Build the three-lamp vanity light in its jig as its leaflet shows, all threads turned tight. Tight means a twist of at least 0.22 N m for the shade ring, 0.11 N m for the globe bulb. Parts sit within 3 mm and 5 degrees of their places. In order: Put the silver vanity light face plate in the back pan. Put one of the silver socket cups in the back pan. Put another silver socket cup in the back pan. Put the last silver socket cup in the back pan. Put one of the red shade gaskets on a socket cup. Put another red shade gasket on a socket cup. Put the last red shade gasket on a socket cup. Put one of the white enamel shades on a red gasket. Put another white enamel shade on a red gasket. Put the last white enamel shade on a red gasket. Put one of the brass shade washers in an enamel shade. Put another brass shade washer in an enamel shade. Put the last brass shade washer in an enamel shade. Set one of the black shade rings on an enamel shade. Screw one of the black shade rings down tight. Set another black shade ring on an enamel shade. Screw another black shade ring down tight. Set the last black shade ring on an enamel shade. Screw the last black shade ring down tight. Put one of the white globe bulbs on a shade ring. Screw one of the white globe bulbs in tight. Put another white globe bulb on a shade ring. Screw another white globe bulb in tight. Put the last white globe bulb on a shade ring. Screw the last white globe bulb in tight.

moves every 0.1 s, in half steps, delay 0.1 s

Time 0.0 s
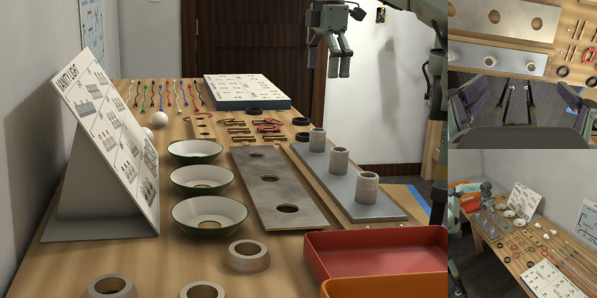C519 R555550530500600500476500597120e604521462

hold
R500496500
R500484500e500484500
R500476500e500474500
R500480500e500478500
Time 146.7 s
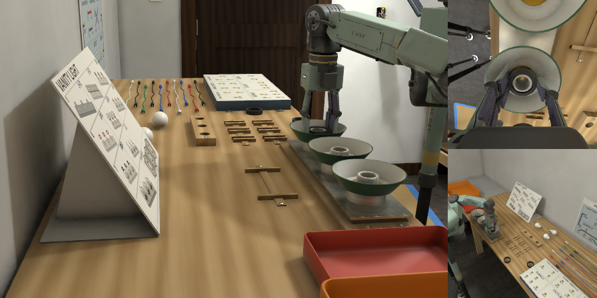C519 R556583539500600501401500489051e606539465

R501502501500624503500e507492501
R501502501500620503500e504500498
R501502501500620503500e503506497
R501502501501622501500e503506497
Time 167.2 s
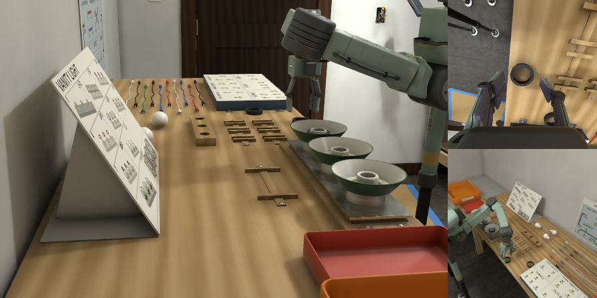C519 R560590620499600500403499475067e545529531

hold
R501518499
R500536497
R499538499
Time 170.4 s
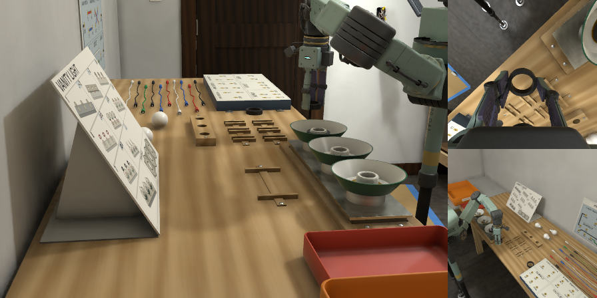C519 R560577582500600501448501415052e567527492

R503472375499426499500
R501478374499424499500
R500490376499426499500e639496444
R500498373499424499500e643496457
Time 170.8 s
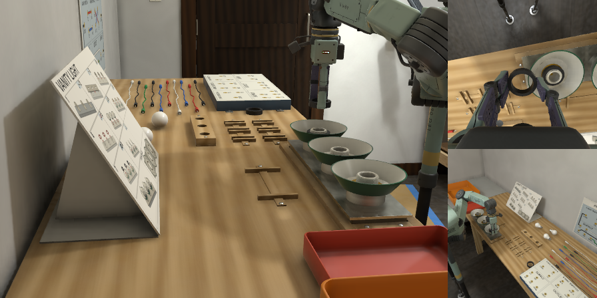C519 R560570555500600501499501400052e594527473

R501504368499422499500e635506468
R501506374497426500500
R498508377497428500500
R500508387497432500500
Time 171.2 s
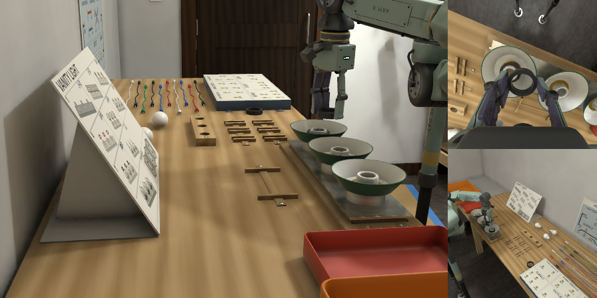C519 R560571529500600501552501415052e622528465

R500506401497442500500
R501508418497452500500
R500514436499460499500
R500520459500472500500
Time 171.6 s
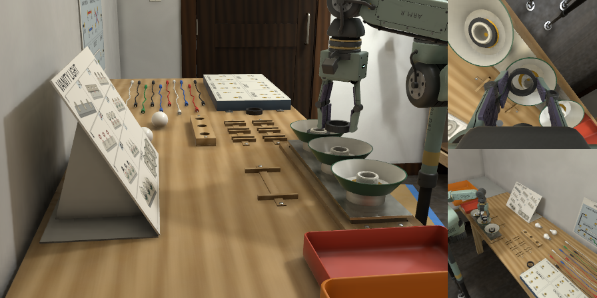C519 R560572507500600500584500445052e638529465

R502522480499486501500
R503518494499496501500
R501512501
R500508503
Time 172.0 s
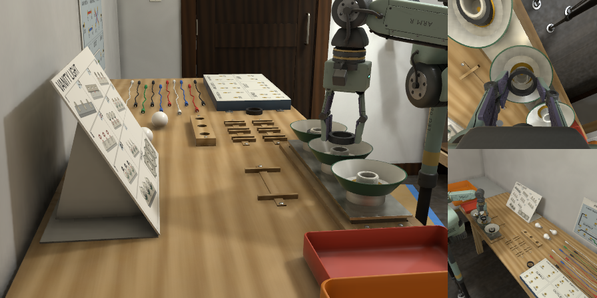C519 R561576501500600500590500457052e642530466

hold
hold
hold
R497510497
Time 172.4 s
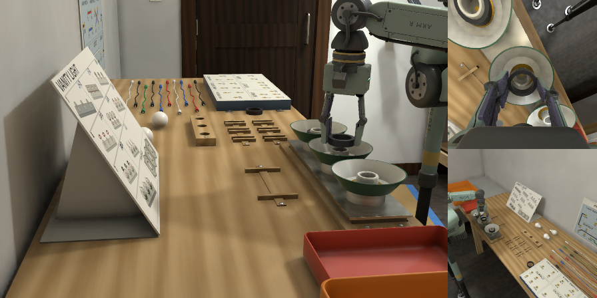C519 R561577502500600500590500457052e642531465

R496520499
R496522499
R497520500e497516494
R500516500
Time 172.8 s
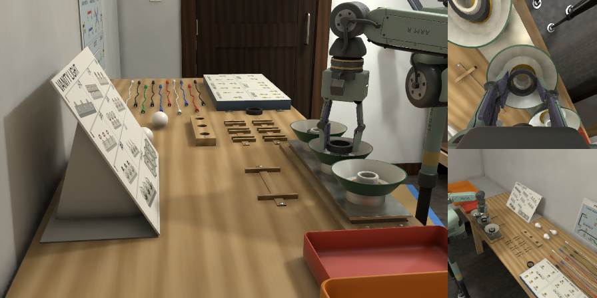C519 R560581501500600500590500457052e642532465

R500514500
R500508500
hold
hold
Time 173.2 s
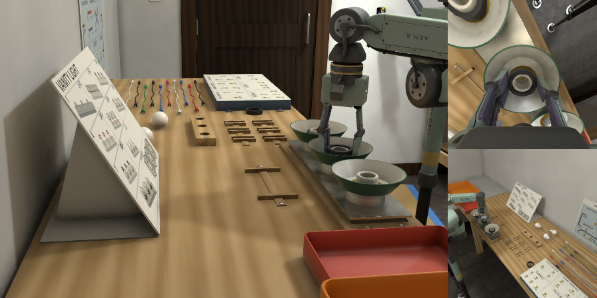C519 R560583501500600500590500457052e641534464

R500502500500550500500
R500502500500598500500e494524492
R500502500500620500500e494518494
R500502500500622500500e500502500
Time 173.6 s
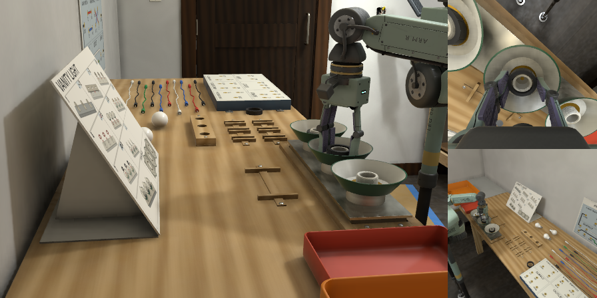C519 R560583501500600500562500421052e640537463

R500502500500622500500e499506499
R500502500500620500500e500502500
R500502500500624500500e500500500
R500502500500622500500e500502500
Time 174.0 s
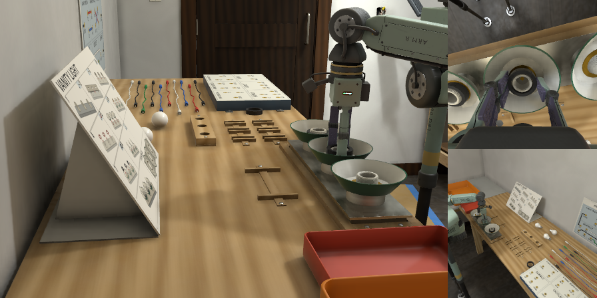C519 R560583501500600500476500403052e640538463

R500502500500620500500e501496501
R500502500500620500500e499506499
R500502500500622500500e499498501
R500502500500622500500e500502500
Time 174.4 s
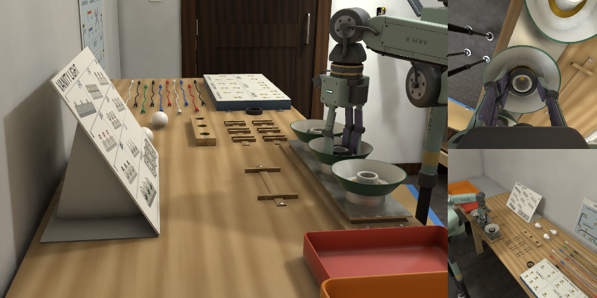C519 R560583501500600500409500458052e640538463

R500502500500620500500e500500500
R500502500500622500500e501496501
R500502500500622500500e499504499
R500502500500620500500e499498501
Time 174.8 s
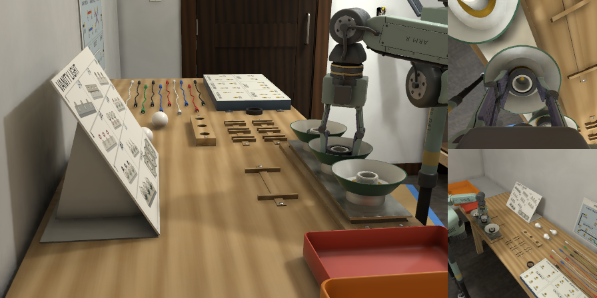C519 R560583502500600500410500544052e641538463

R500502500500624500500e501504499
R500502500500622500500e500500500
R500502500500620500500e493516496
R500502500500614500500
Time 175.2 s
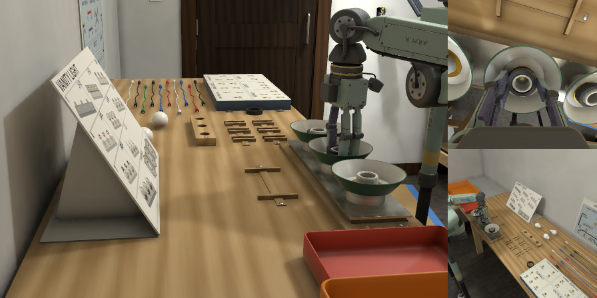C519 R560584502500600500478500598052e640538463

R500502500500572500500
R500502500500526500500
hold
hold
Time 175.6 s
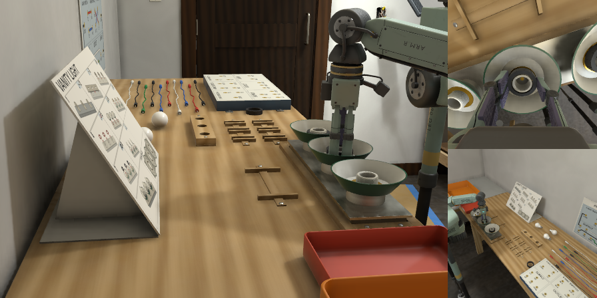C519 R560584502500600500522500598052e638543462

R500502500500450500510
R500502500500400500509e514452514
R500502500500376500500
R500500500500378500500
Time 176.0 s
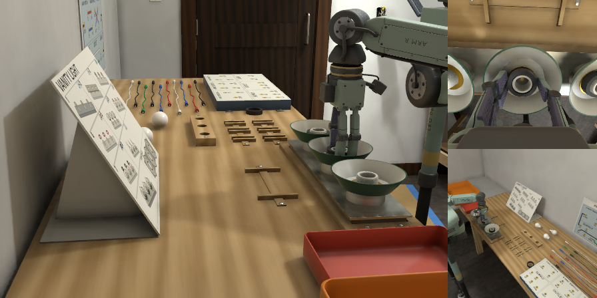C519 R560584502500600500476500597060e640539463

R500498500500378500500e518440522
R500498500500378500500e512458517
R500500500500376500500e506482508
R500500500500380500500e500502500
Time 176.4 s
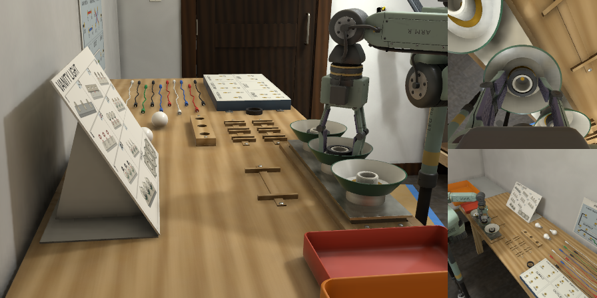C519 R560584502500600500409500540061e643527467

R499500499500380500500e501502499
R500500500500378500500e501496501
R500500500500378500500e503504497
R500500500500380500500e500500500
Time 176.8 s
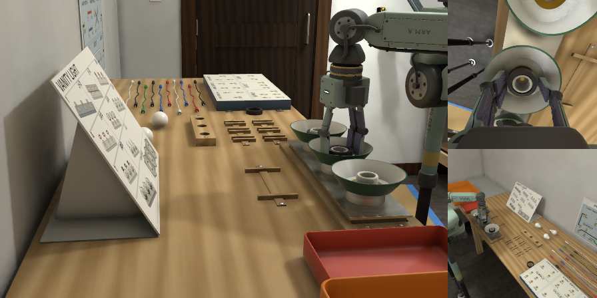C519 R560584502500600500411500454061e643527467

R500500500500378500500e501496501
R500500500500378500500e499504499
R500500500500380500500e498510496
R500500500500378500500e499500501
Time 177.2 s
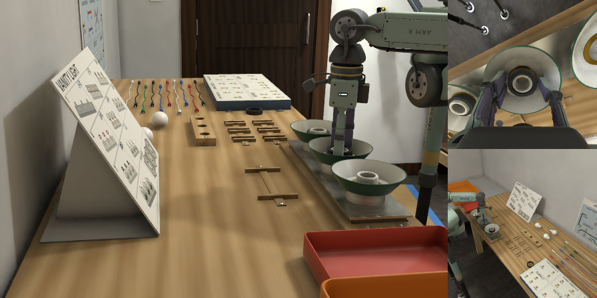C519 R560584502500600500480500402061e643527467

R500500500499378499500e497500500
R500500500499378499500e501500499
R500500500500378500500e500500500
R500500500500380500500e500500500
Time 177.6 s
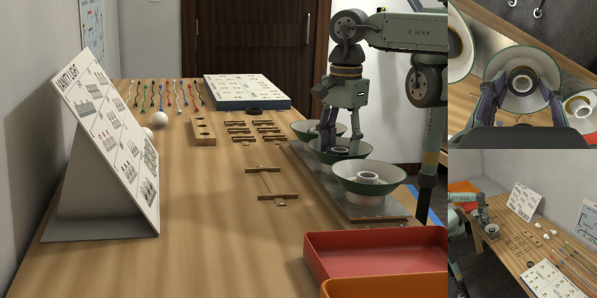C519 R560584501500600500564500423061e643528467

R500500500500378500500e501498501
R500500500500376500500e500502500
R500500500500380500500e500500500
R500500500500396500487e499502499
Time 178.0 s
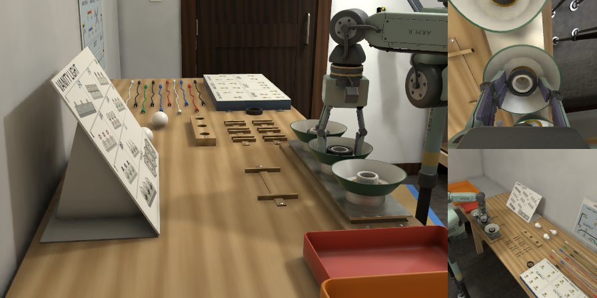C519 R560584501500600500600500503061e643527467

R500500500500478500500
R500500500500566500500
R500500500500614500500e481560479
R500502500500622500500e483552483
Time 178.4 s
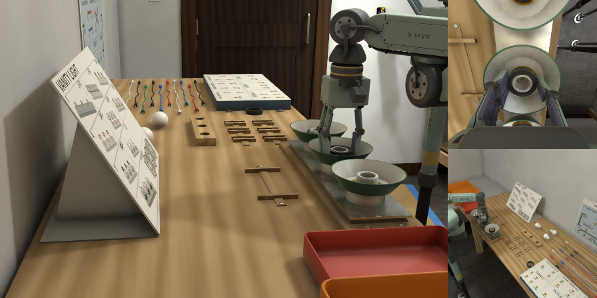C519 R560584501500600500600500499053e642531465

R500502500500620500500e493522493
R500502500500620500493e500498500
R500502500500622500504e499504499
R500502500500622500500e500500500
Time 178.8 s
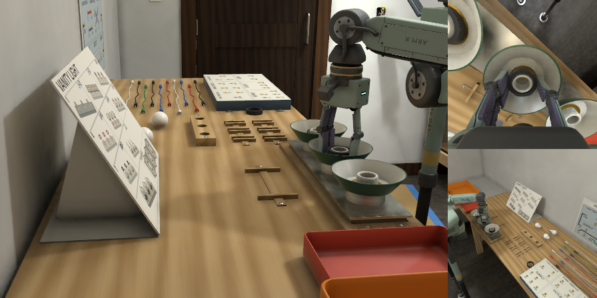C519 R560584501500600500562500421052e640537463

R500502500500620500500e501504499
R500502500500622500500e500500500
R500502500500624500500e503500500
R500502500500622500500e500502500
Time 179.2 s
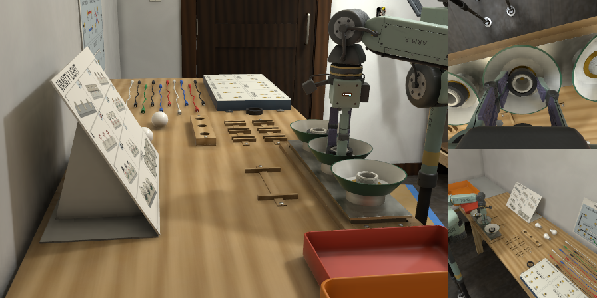C519 R560584502500600500478500403052e640538463

R500502500500622500500e501498501
R500502500500624500500e499504499
R500502500500622500500e500500500
R500502500500620500500e500500500
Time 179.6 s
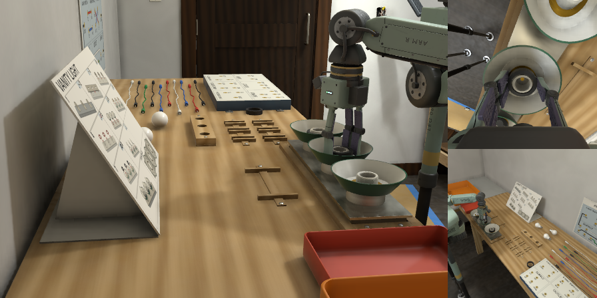C519 R560584502500600500409500458052e640538463

R500502500500622500500e499498501
R500502500500620500500e501496501
R500502500500624500500e499506499
R500502500500624500500e499506499
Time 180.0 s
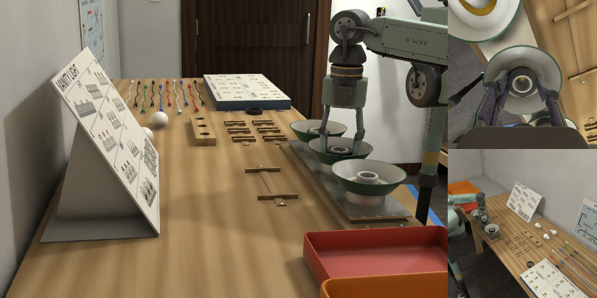C519 R560584502500600500410500543052e641538463

R500502500500622500500e496508499
R500502500500622500500e501496501
R500502500500622500500e497510497
R500502500500614500500
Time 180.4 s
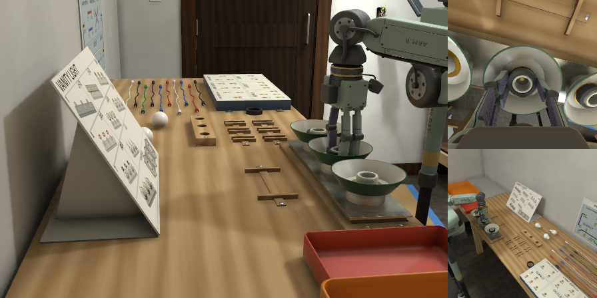C519 R560584502500600500479500598052e640538463

R500502500500570500500
R500502500500528500500
hold
hold
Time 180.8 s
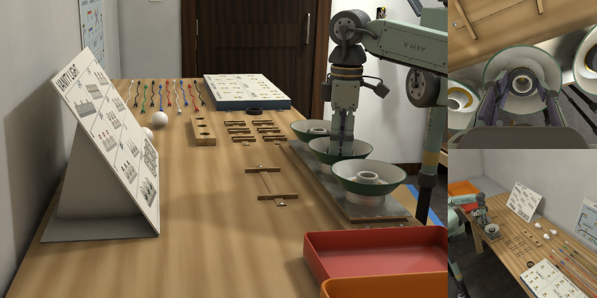C519 R560584501500600500521500598052e639543462

R500500500500450500510e507474507
R500500500500400500509
R500502500500380500500
R500500500500380500500e517442519
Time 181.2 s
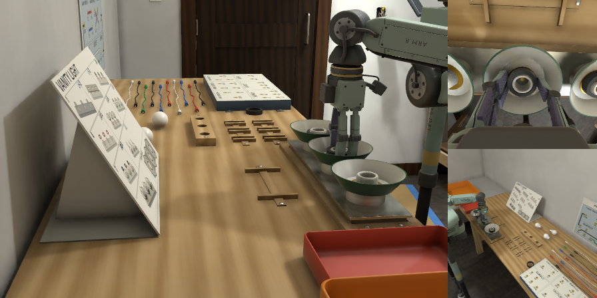C519 R560584502500600500476500597060e640538463

R500498500500378500500
R500498500500378500500e509466514
R499500499500378500500e504484507
R499500499500376500500e501496501
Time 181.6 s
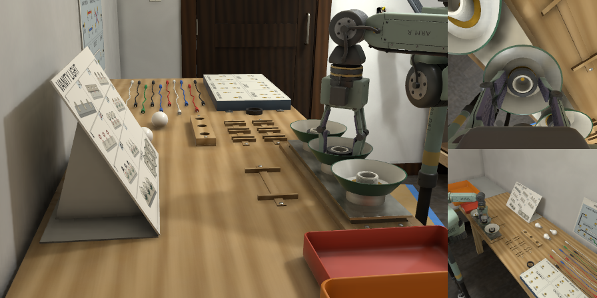C519 R560584502500600500409500542061e643528467

R500500500500378500500e501508496
R500500503500380500500e503498500
R499500501500380500500e503498500
R500500500500380500500e500506497
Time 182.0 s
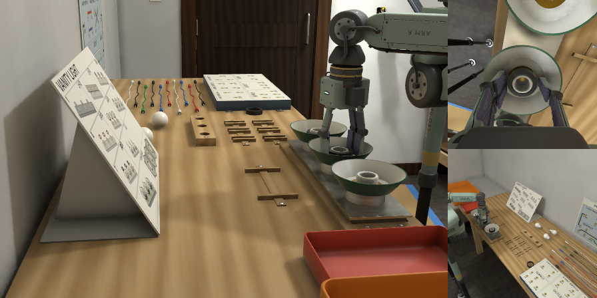C519 R560584502500600500411500455061e643527467

R500500500500376500500e503500500
R500500500500376500500e500500500
R500500500500378500500e499504499
R500500500500380500500e500500500
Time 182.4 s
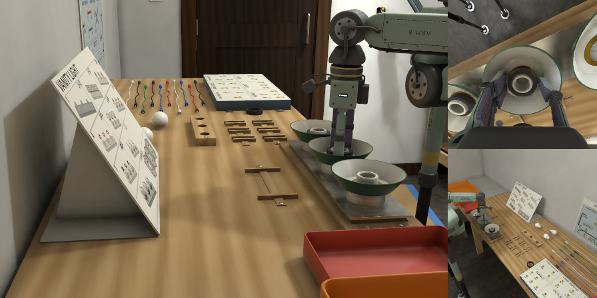C519 R560584502500600500481500402061e643527467

R500500500499380499500e500500500
R500500500499378499500e500500500
R500500500500376500500e500502500
R500500500500378500500e501500499
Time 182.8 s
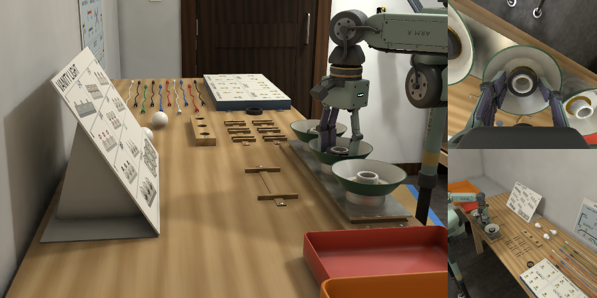C519 R560584502500600500564500423061e643528467

R500500500500380500500e503498500
R500500500500380500500e500502500
R500500500500376500500e500500500
R500500500500394500487e499502499
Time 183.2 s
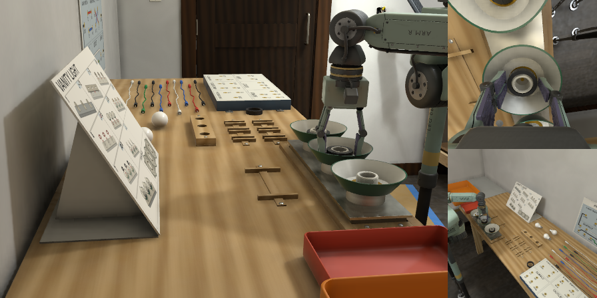C519 R560584502500600500600500503061e643528467

R500500500500478500500
R500502500500568500500e487548482
R500502500500614500500
R499502499500620500500e484546485
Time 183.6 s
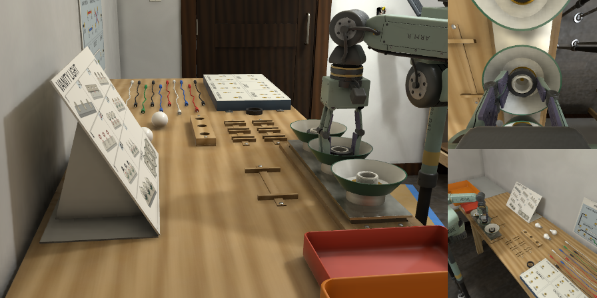C519 R560584502500600500600500499052e642532465

R499502499500620500493e493520493
R499502499500622500500e501502499
R499502499500624500500e499504499
R499502501500622500500e503498500
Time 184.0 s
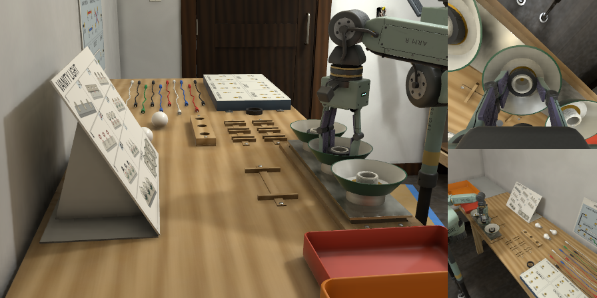C519 R560584501500600500563500422052e640538463

R499502501501624501500e499508499
R499502501501624501500e500502500
R499502501500622500500e500506497
R499502501500620500500e503498500
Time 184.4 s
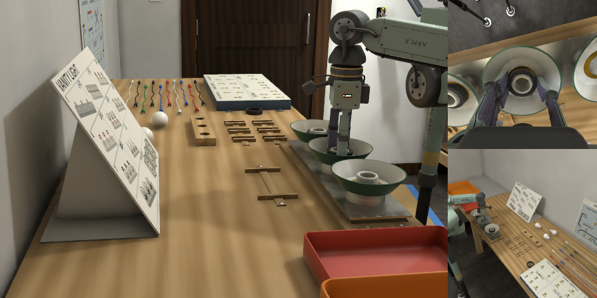C519 R560584501500600500477500403052e640538463

R499502501500620500500e501496501
R499502501500624500500e501502499
R500502500501622499500e503498500
R500502500501624499500e499504499
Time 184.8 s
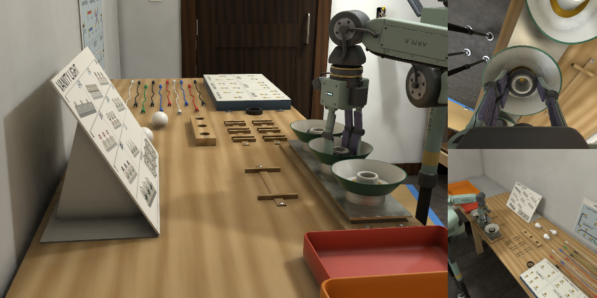C519 R560585501500600500410500457052e640538463

R501502501500624500500e501498501
R501502501500622500500e500502500
R501502501500624500500e501498501
R500502500500624500500e499506499
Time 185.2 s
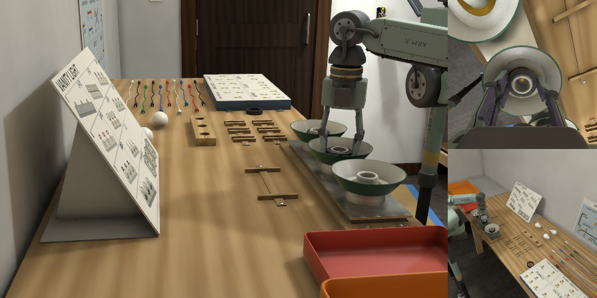C519 R560585501500600500410500544052e640538463

R500502500500620500500e499504499
R500502500500620500500e500500500
R500502500500620500500e497502500
R500502500500612500500
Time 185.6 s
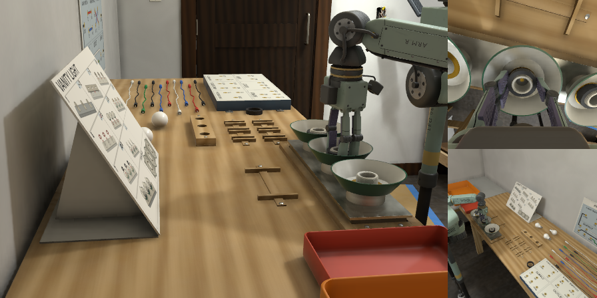C519 R560585502500600500479500598052e640539463

R500502500500570500500
R500502500500526500500
hold
hold
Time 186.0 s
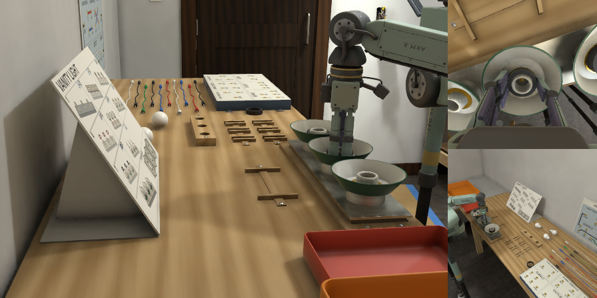C519 R560585502500600500521500598052e639543462

R500502500500450500510
R500502500500400500509e514452514
R500500500500380500500
R501498499500378500500
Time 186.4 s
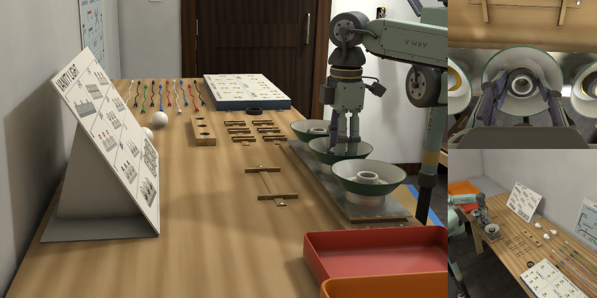C519 R560585502500600500475500597061e640538463

R501500499500380500500
R500500500500378500500e507470513
R500498500500378500500e504490504
R499500499500378500500e501494501
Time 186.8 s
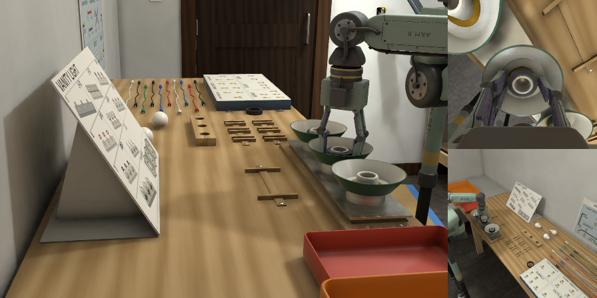C519 R560585502500600500409500541061e643528467

R499500499500378500500e500500500
R500500500500378500500e500502500
R500500500500378500500e501502499
R500500500500380500500e501500499
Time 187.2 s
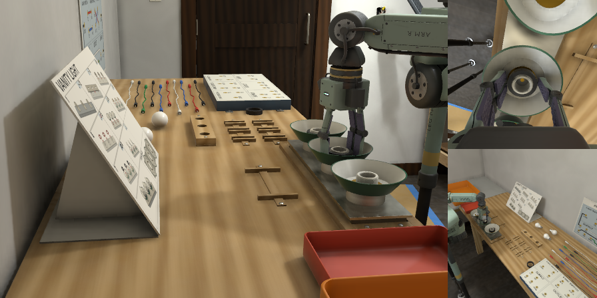C519 R560585501500600500411500454061e643528467

R500500500500378500500e500500500
R500500500500380500500e500504500
R500500500500378500500e500502500
R500500500500378500500e501496501
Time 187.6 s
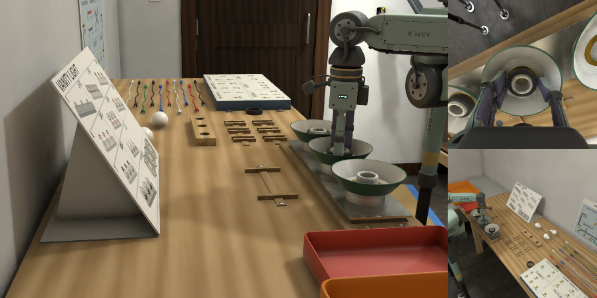C519 R560585501500600500481500402061e643528467

R500500500500380500500e499504499
R501500501500378500500e500500500
R500500500500380500500e499498501
R500500500499380499500e497498500
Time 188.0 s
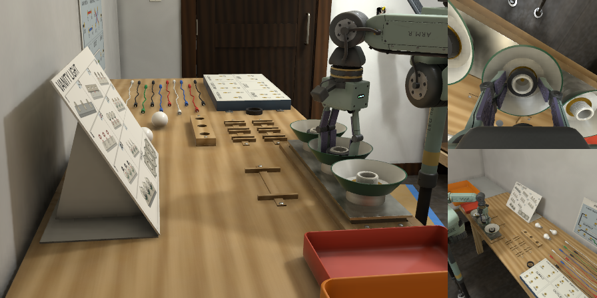C519 R560585501500600500564500423061e643528467

R500500500500378500500e499498501
R500500500500378500500e500502500
R500500500500376500500e500500500
R500500500500394500487e499504499
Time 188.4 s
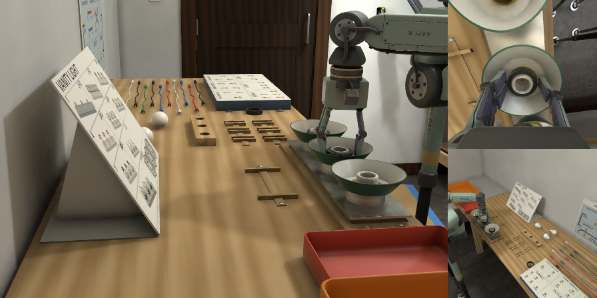C519 R560585501500600500600500503061e643527467

R500500500500462500500
R500500500500538500500
R500500500500590500500
R500500500500614500500
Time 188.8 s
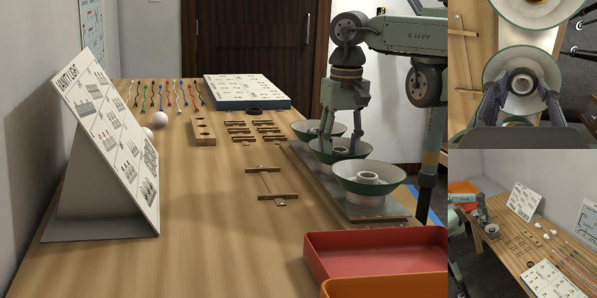C519 R560585502500600500599500513053e643530466

R500500500500620500500e486544486
R500500500500620500493e493522493
R500502500500624500504e499504499
R500502500500622500500e499506499
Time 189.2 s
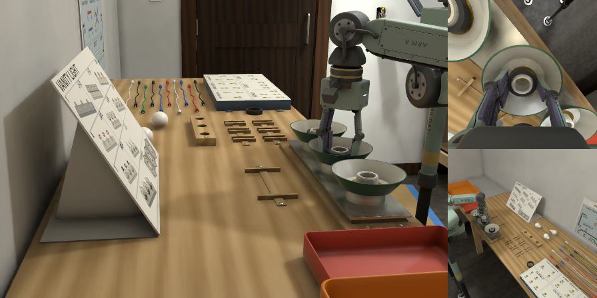C519 R560585501500600500573500432052e640538463

R500500500500622500500e500502500
R500500500500622500500e499506499
R500500500500620500500e499496501
R500500500500622500500e500498500
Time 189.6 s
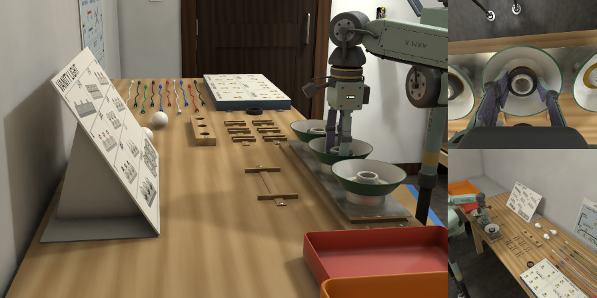C519 R560585501500600500492500400052e640539463

R500500500500624500500e500500500
R500500500500620500500e501496501
R500502500500620500500e500500500
R500502500500624500500e497502500
